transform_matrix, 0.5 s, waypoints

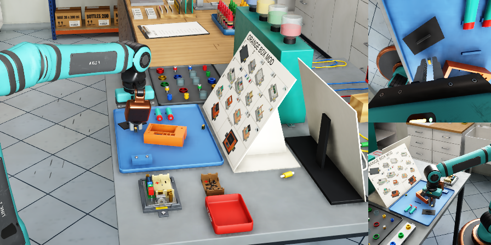R 389 362 26, 0 0 -100, 99 15 0, 15. Camera 354 -1066 756, 11 89 -45, 99 -12 1
matrix: -0.147 0.989 -0.003 0.389 0.989 0.147 0.002 0.362 0.002 -0.003 -1.000 0.026; gripper: 0.015

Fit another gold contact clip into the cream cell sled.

matrix: -0.147 0.989 -0.001 0.389 0.989 0.147 0.005 0.362 0.005 -0.001 -1.000 0.024; gripper: 0.000
